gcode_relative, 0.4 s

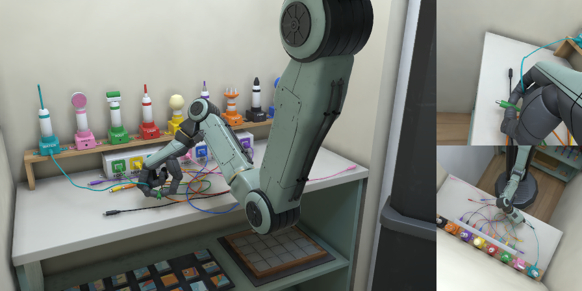R 521 -62 34, -13 20 -97, 83 56 0, 0, tips 22 49 127, 24 71 129, 9 53 78, -14 50 69. Base. Camera -130 632 533, 52 -78 -35, -84 -55 -2

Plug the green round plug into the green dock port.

G91 G1 X-2.2 Y1.3 Z18.3
M100 (middle) -0.1 1.1 -1.4
M100 (ring) 0.0 1.9 -0.5
